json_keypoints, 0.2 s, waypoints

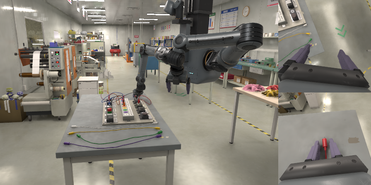R -25 -801 838, -17 -77 -61, -98 22 0, 33. L 307 182 1141, -41 -29 -87, -57 82 0, 94. Base. Camera 1100 1006 1408, -53 -81 -24, -84 54 1
{"right": {"points": [-4.2, -708.5, 912.0, 1.0, -806.8, 838.5, -50.8, -795.2, 838.4]}, "left": {"points": [356.6, 216.0, 1244.7, 274.8, 228.5, 1140.8, 340.1, 135.0, 1140.6]}, "base": [0.0, 0.0, 0.000]}

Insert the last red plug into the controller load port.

{"right": {"points": [-5.1, -708.4, 911.1, -15.3, -803.1, 837.4, -34.8, -798.9, 837.4]}, "left": {"points": [356.4, 216.1, 1244.7, 274.6, 228.6, 1140.8, 339.9, 135.2, 1140.7]}, "base": [0.1, 0.0, 0.000]}
